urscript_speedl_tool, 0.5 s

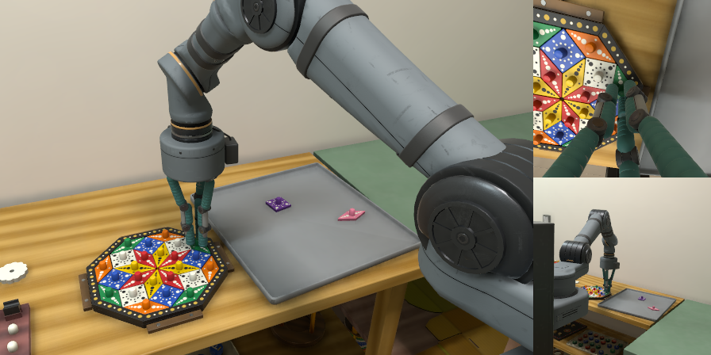R -108 503 668, 0 100 0, 19 0 98, 11. Base. Camera 535, 1 49 87, 100 -3 0

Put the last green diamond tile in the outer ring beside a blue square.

speedl(in_tool([0.000, 0.000, 0.003, 0.00, 0.00, 0.00]), a=5)
rq_move(204)
set_base([0.000, 0.000, 0.000])
